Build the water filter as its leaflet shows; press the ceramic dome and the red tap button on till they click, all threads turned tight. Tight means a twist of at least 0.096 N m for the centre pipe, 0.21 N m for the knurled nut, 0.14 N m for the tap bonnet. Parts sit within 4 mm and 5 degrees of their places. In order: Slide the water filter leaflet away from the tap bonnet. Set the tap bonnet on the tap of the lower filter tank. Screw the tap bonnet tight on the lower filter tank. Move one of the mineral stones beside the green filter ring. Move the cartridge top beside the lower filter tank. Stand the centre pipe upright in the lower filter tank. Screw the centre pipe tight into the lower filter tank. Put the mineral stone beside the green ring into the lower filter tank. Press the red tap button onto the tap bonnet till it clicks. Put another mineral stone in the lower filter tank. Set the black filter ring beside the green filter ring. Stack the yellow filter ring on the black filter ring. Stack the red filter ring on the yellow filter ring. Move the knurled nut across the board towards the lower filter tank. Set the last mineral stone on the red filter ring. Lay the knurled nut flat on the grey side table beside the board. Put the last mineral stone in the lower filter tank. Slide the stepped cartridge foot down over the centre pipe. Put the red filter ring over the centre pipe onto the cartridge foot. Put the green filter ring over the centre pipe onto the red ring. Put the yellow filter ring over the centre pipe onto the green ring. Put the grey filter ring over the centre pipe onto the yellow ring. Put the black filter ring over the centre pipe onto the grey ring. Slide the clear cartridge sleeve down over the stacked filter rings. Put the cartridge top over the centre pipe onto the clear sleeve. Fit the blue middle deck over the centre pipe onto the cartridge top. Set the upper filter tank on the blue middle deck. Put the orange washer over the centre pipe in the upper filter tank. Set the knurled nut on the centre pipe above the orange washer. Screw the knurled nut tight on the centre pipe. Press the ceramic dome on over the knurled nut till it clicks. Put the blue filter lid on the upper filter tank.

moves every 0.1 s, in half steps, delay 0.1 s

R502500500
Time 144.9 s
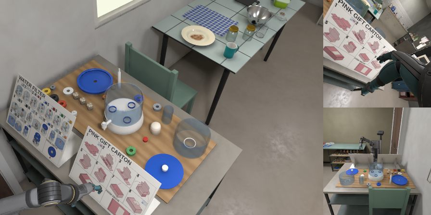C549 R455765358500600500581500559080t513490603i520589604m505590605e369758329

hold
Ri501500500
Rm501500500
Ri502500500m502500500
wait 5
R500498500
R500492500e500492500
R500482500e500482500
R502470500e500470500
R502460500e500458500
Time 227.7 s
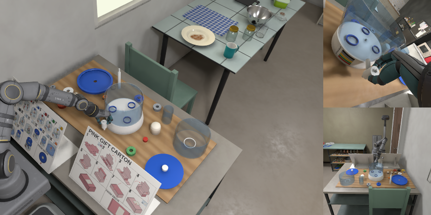C549 R455806478500600500597500526023t513520604i520556605m506555605e374716435

R502498498500564500500
R502498500500590500500t502517496
R502498500500608498500
R500498500500618498500e510614533
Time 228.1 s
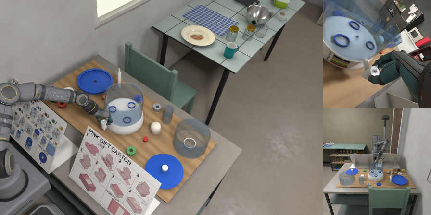C549 R455806478499600500600501493023t512519605i520555605m505554605e368725439

R500498498500622498500
R500500498500624498500
R500500498498614500500
R500500498498600500500
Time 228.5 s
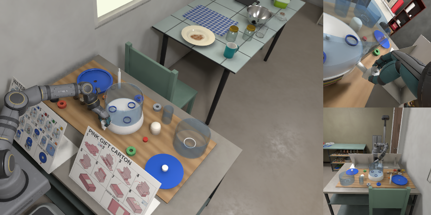C549 R455806478500600501580501440023t511519605i520555605m505555606e372741444

R500500498498574500500
R502498498500544500500
hold
R502498500
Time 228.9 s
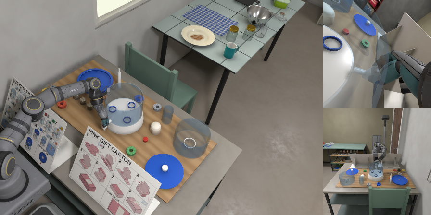C549 R455806478501600500545499411023t512520605i520555605m505555606e387747443

Rt504517495m500491496
hold
hold
Rt502509498i499496499m500496498
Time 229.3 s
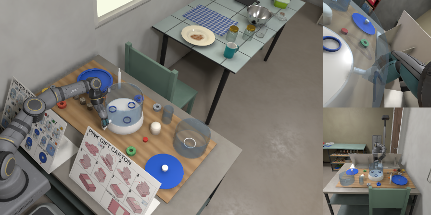C549 R455806478500600500543500410023t512520604i520555605m505555606e389748443

R502498500500498500500t499500500i500499500m500500501
Rt500499500i500501500m500501500
R502500500500494500500t500499500i500502500m500501500
R502500500502476500500t500498500i500502500m500502500
R502500500502452500500t500498500i500503500m500503500
R502498498500424500500t500494500i500507500m500509499e400466508
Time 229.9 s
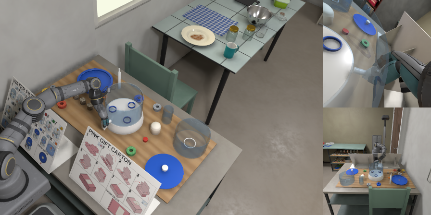C549 R455806478500600500546500411027t512517605i520558605m505557606e387747443

R500498498500402500500t501496500m500507499
R500498498500386500500t501498500
R500498498500380498500
R502498496500378498500t500501500
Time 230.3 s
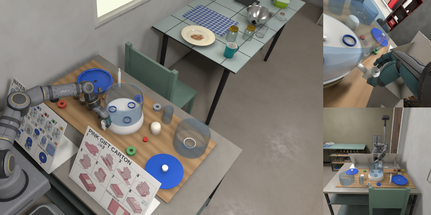C549 R455806478499600501581501441039t512513605i520564606m505565605e372740444

R502498496500380498500
R502500496500392498500
R502498498500412498500
R502498500500442496500
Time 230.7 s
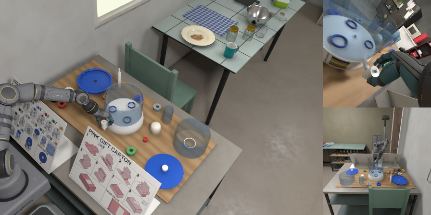C549 R455806478499600501600501501038t513514605i520565606m505565605e368725439

R502496502
hold
R500498500500496500500
hold
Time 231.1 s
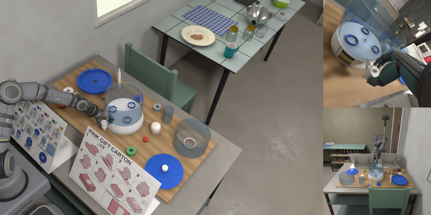C549 R455806478500600500597500526038t513514605i520565606m505565605e373716435

hold
R502500500t500503500i500497500m500497500
Rt500505500i500495500m500495500
Rt500505500i500494500
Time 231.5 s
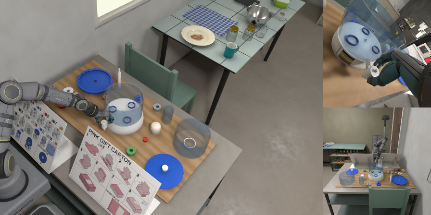C549 R455806478500600500596500527035t513515605i520563606m505564605e374716435

Rt500505500i500494500m500495500
Rt500499500i500494500m500495500
Rt500499500i500494500m500495500
Ri500498500m500495500
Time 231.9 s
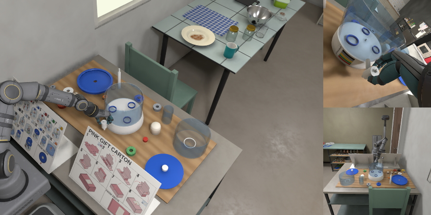C549 R455806478500600500596500527027t512517605i520556606m505557605e374716435

Rm500495500
Rt500505499i499496499m500499499
Rt501511498i499493498m500497498
Rt501514497i499492498m500495498
Rt501512498m500495498
R500498498500504500500t501512498i499492498
R502500498500524500500m500495498
R500500498500548500500
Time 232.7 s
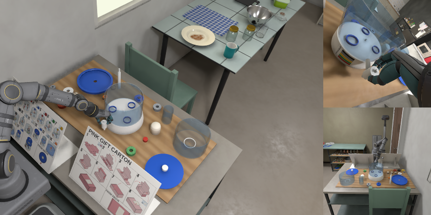C549 R455806478500600500597500526023t513519605i520555606m505555605e374716435

R500500498500578500500
R500498500500600500500
R500498500500614500500t501514497i498491497m500494498
R500498500500622498500t502515496
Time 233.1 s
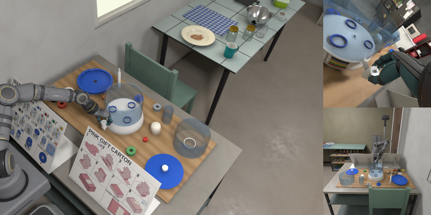C549 R455806478499600500599501486023t512519605i521554606m505555605e367728440

R500500498500624498500t503516496i498491497e569590520
R498500498498622498500t504517496i498490497m499493497
R498498498498608500500t505516496m499492497
R500498498500588500500
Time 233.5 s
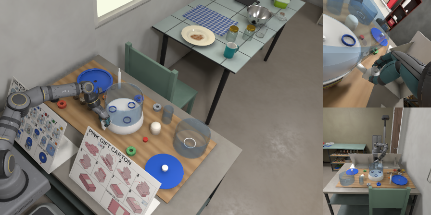C549 R455806478500600500570500428022t510520604i520554605m505555605e374743444

R500498498500558502500
hold
hold
hold
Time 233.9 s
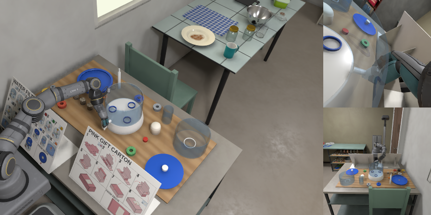C549 R454806478500600500544500410022t512520604i520554606m505555605e388748443

hold
hold
R500498500500498500500t502512497i499492498m500495498
Rt501504499i500497499m500498499
Rt500499500i500501500m500501500
